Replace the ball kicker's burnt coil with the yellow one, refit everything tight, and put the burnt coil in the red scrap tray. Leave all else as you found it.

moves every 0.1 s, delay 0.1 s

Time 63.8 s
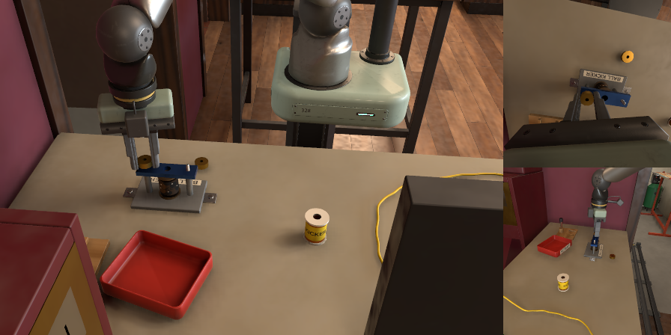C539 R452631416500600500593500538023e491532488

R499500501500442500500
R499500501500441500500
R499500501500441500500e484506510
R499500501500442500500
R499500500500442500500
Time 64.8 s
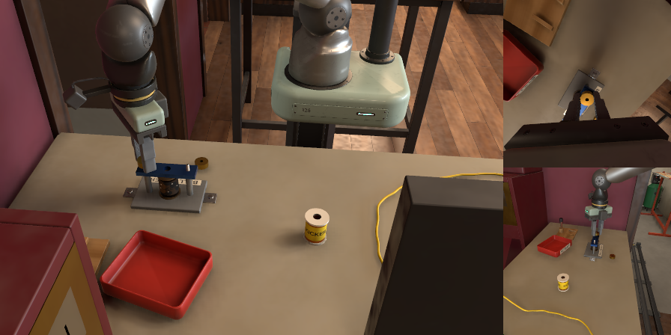C539 R452631416500600500447500585023e479538495

hold
hold
hold
R500500500500500500500
hold
R500500500
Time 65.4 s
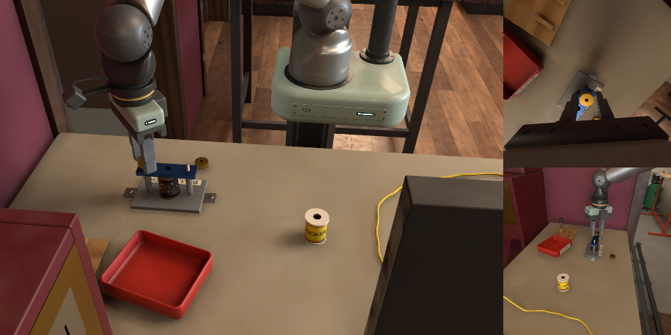C539 R452630416500600500446500584032e479538496

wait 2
R500500500500525500500
R500500500500550500500e511494493
R501500499500558500500
R500500500500559500500
R500500500500558500500
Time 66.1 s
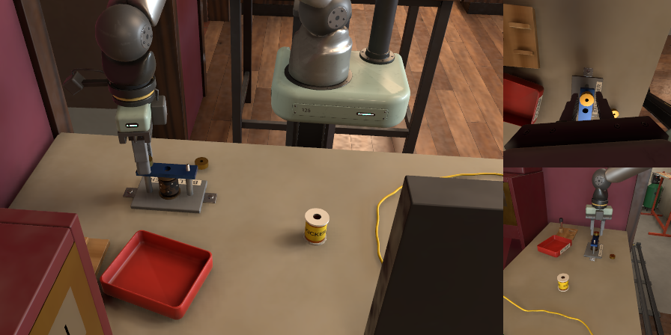C539 R452631416500600500514500599032e484535492

R500500500500558500500
R500500500500559500500
R500499500501559500500
R500500500501558500500e510497492
R500500500500558500500
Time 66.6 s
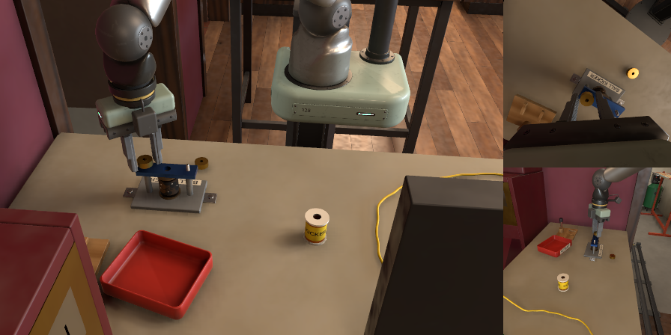C539 R452630416500600500592500540032e491532487

R500500500500558500500
R500500499500558500500
R500500500500559500500
R500500501500559500500
R500500500500558500500
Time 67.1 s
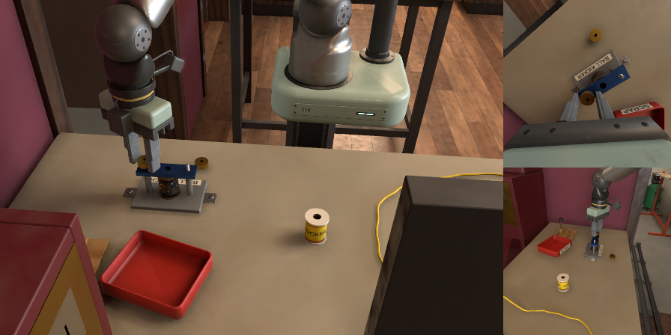C539 R452630416500600500576500435032e497531483

R500500500500558500500
R500500500500558500500
R500500500500558500500
R500500500500558500500e509501493
R500500500500559500500
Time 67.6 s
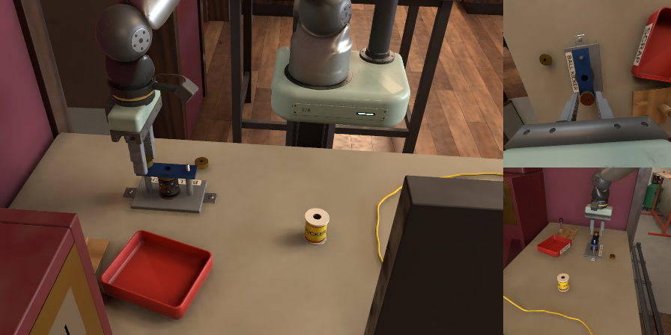C539 R452630416500600500464500407032e505531477

R500500500500559500500
R501500500500558500500
R500500500500558500500
R499500500500555500500
R500500500500539500500
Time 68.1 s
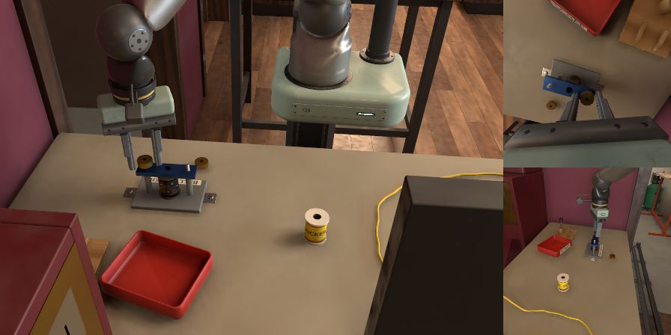C539 R452630416500600500402500482032e510532473

R500500500500521500468
R500500500500509500500
hold
hold
hold
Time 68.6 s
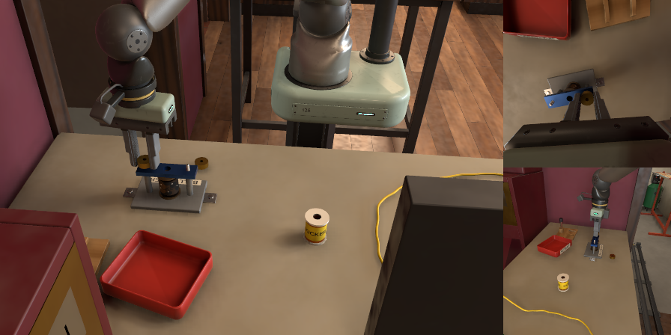C539 R452630416500600500402500522023e513532470

hold
R499500500500477500500
R499500500500454500500
R499500500500447500500e487497511
R500500500500446500500
R500500500500446500500
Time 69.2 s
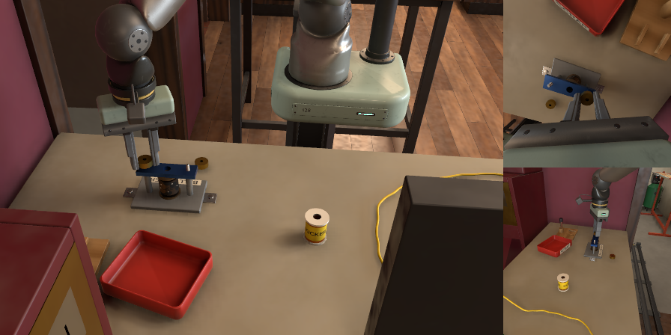C539 R452630416500600500414500449023e508531474

R500500500500447500500
R500500500500447500500
R500500500500446500500
R500500500500446500500
R500500500500446500500
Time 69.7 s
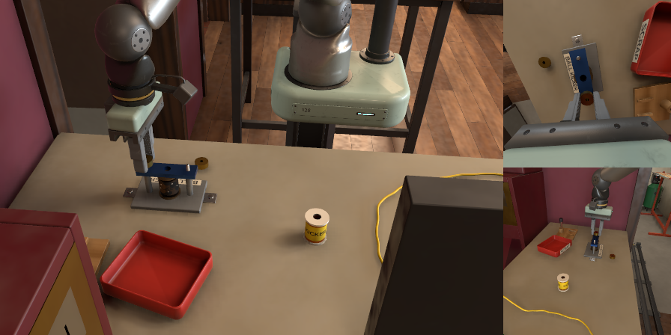C539 R452630416500600500490500401023e504531478

R500500500500447500500
R500500500500447500500e487501510
R500500500500446500500
R500500501500446500500
R500500501500446500500
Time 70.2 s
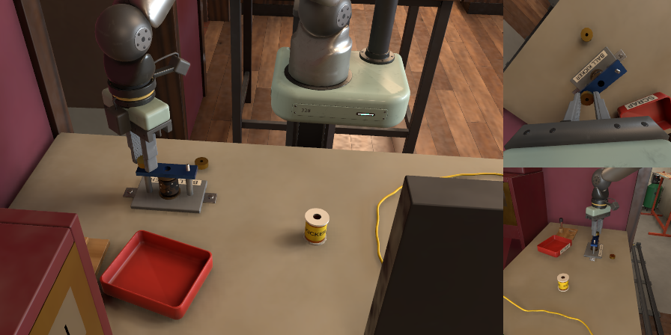C539 R452630416500600500580500440023e497531483

R500500501500447500500
R500500501500447500500
R500500501500446500500
R499500501500446500500
R499500501500447500500e485504510
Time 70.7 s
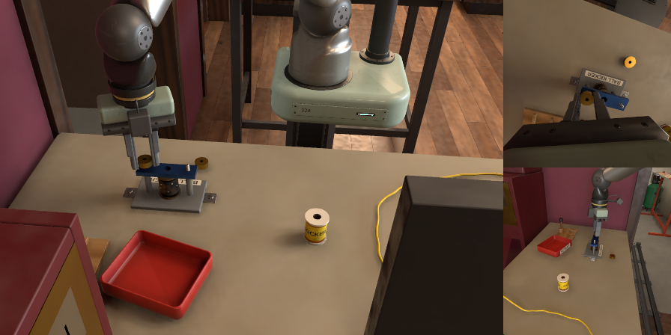C539 R452630416500600500593500538023e492532487

R499499501500447500500
R499499501500447500500
R499498501500446500500
R499498500500449500500
R499499500500464500500
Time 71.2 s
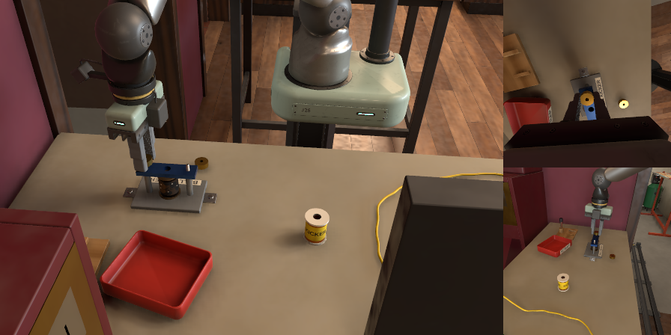C539 R452630416500600500516500599023e484534492

R499500500500480500500
R499500500500491500500
hold
hold
R500487503500512501500
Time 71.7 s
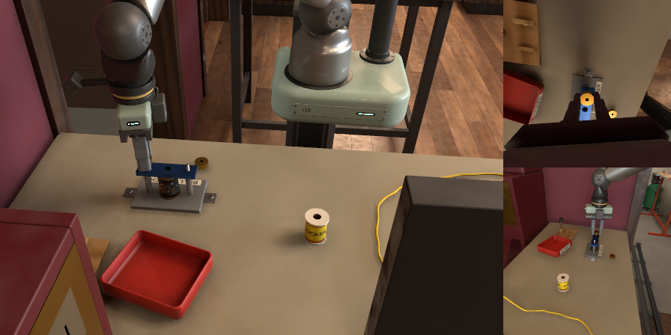C539 R452630416501600500487500599023e482536494

R500476507500525501500
R500481514500538500500
R500496519500549500500
R501506521500554500500
R501512521500555500500e512491504
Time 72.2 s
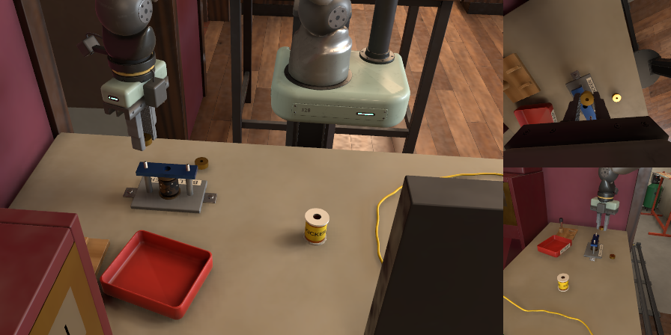C539 R452624423500600500551500586023e489529496

R500516519500555500500
R500518517500555500500
R501519515500555500500
R500520515500555500500
R500521513500555500500
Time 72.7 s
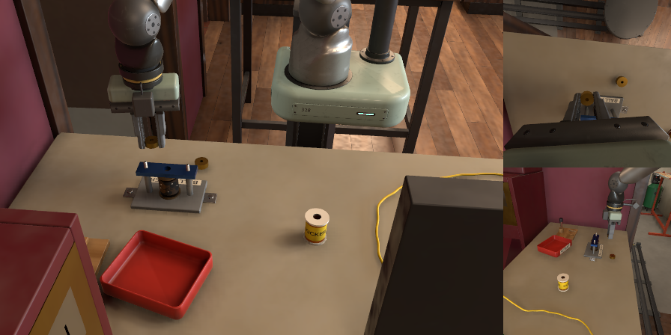C539 R452633433500600500600500498023e496526496

R501522511500553500500
R500525509500540500500
R500525506500525500500
R500517502500512500500
R500506500500503500512
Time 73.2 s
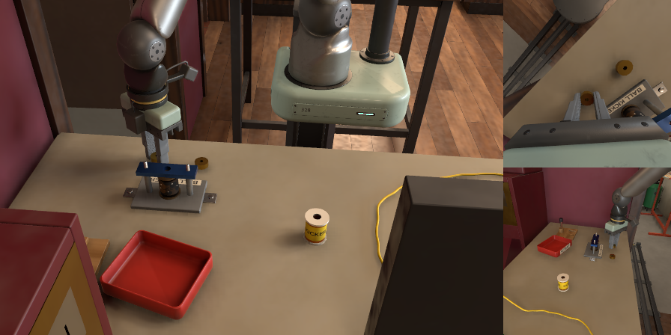C539 R453646437500600500572500431023e497527490

hold
hold
R500500500500500500500
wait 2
R500486500499504500500
R500473499498511500500
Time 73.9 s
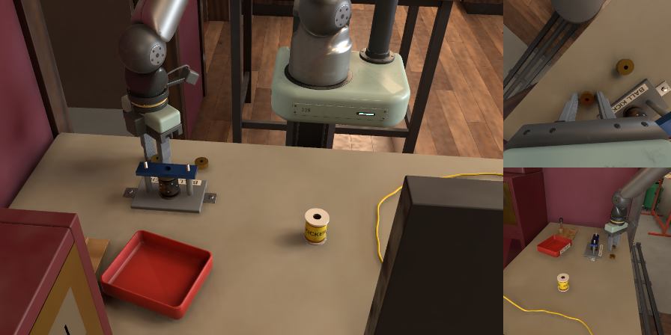C539 R453646437500600500571500429035e496528490

R501467498494526499500
R501468495490540498500
R501469494489546497500
R502471493489547495540
R502472491488547492540e515490516
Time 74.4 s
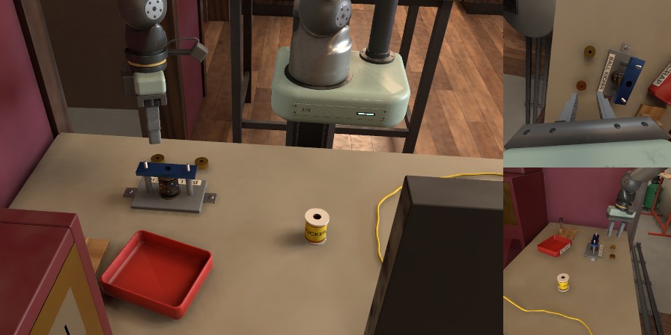C539 R453629435499599485514485402035e506521497

R503473489488547490540
R505476485488546488540
R508480480488545486533
R509488477488545484500
R510498474488544483500
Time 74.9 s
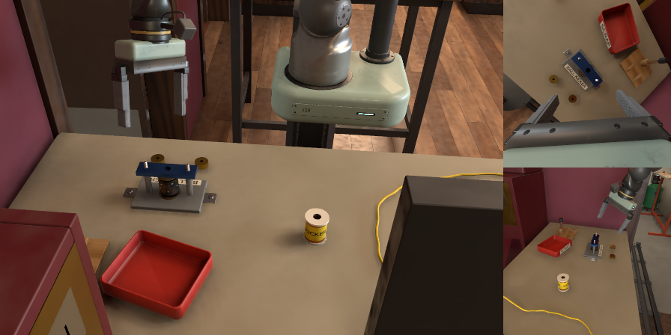C539 R456615427497593464430473434110e514516503

R510508474487543481500
R509517477487541480500
R506523483490533483500
R505523489493522488500
R502515494496511494500
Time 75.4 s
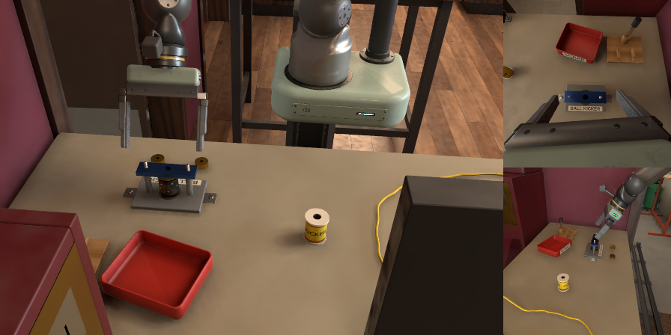C539 R460623415495585448400496504110e513518499

R500506498498503498500
hold
R501501500
hold
hold
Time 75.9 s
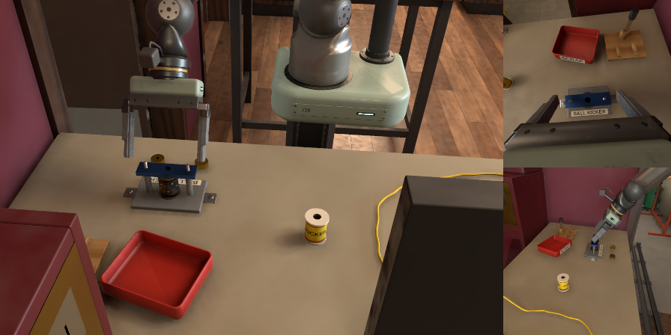C539 R461626414495584445400500510110e511519497

hold
R500507500
R500514500
R500516500
R500513499
R500510500
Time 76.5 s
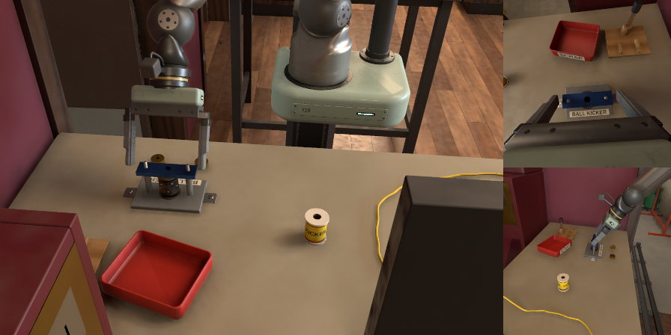C539 R461631414495584446400500510110e508520496

R500507500
hold
hold
hold
R500500500500500500460
R500500500500500500460
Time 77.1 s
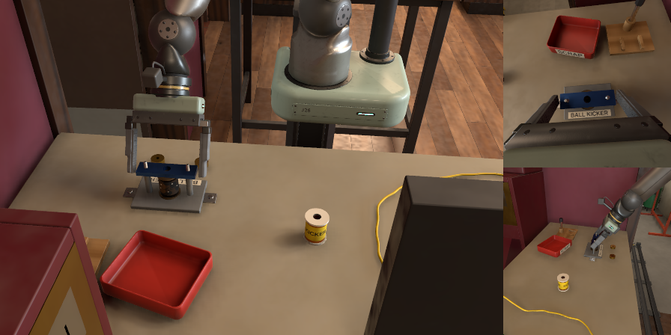C539 R461634414495584446400500510110e506521495

R500500500500500500460
R500500500500500500490
R500500500500500500490
R500500500500500500490
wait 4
R500488500
R499474499
R495464496
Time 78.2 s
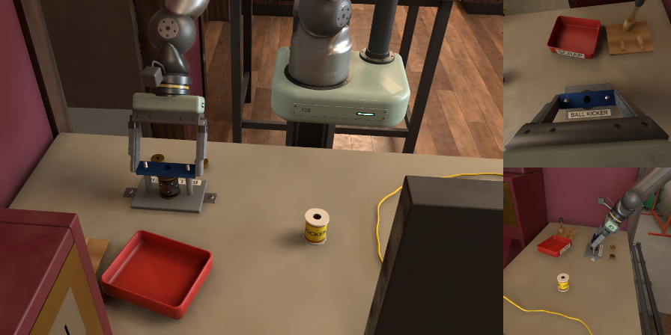C539 R461630414495584445400500510099e510520496

R490461490
R480470481
R471485473
R464503467e473519474
R463514465e468526470
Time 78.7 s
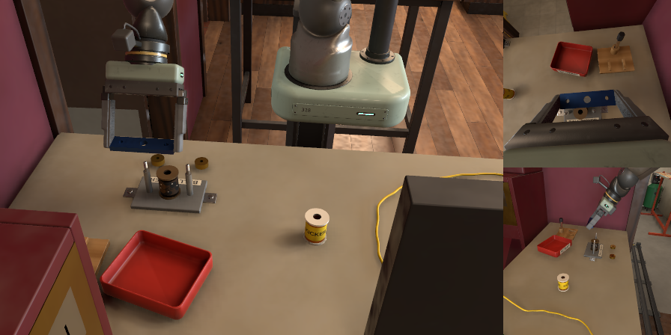C539 R452616406495584446400500510099e510521493

R463522466
R465527467
R466530469
R469532472
R477530478
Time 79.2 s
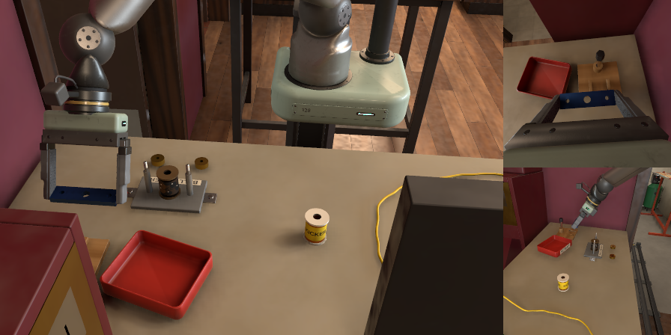C539 R432628387495584446400500509099e493538476

R484525486
R492515494
R498506498
hold
R500501500
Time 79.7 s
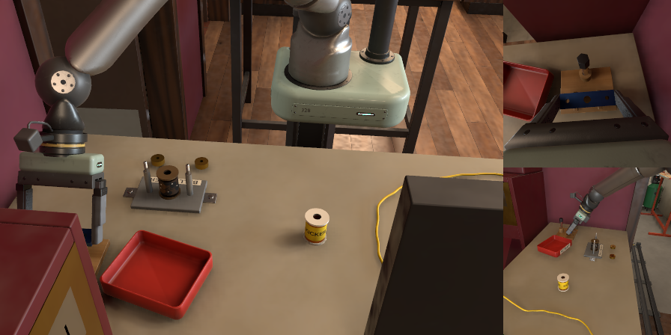C539 R425639381495584446400500510099e486549469

hold
hold
hold
R500504501
R500508501
R500509500
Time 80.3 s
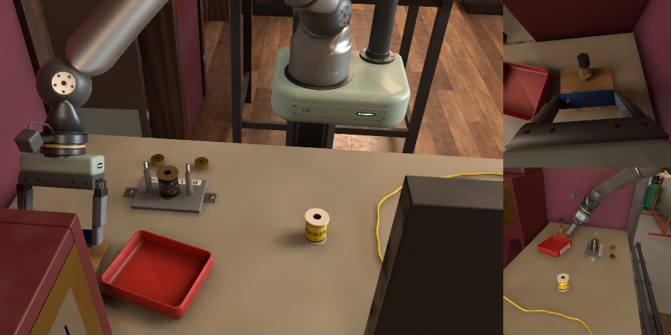C539 R425640381495584446400500510099e486550469

R500507500
R500504500
R500502500500500500511
hold
hold
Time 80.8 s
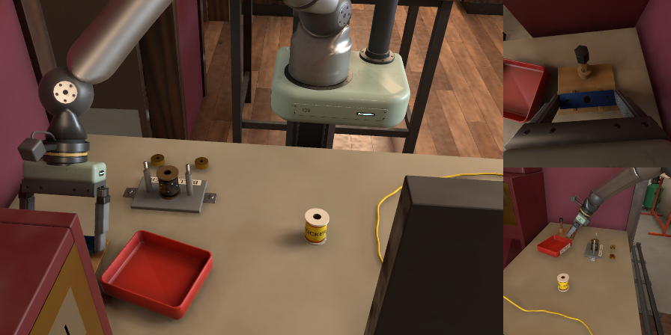C539 R425643381495584446400500510110e485551468

hold
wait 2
R500486500500499500500
R502471502501496500500
R509460508502487501500
R517457514504477501500
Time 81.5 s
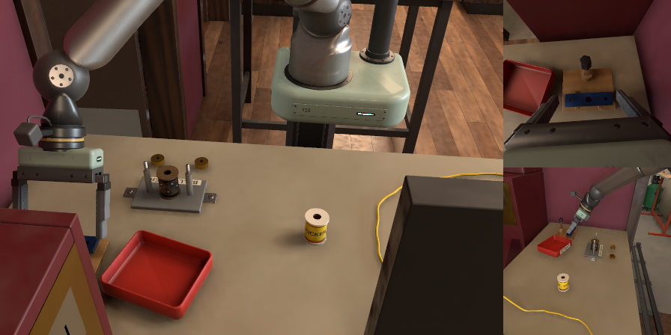C539 R426635381498584446400500504110e487548470

R527462524504471500500
R537472531503468500460
R541485537501467499460
R544495539500467498460
R544505539498467497500
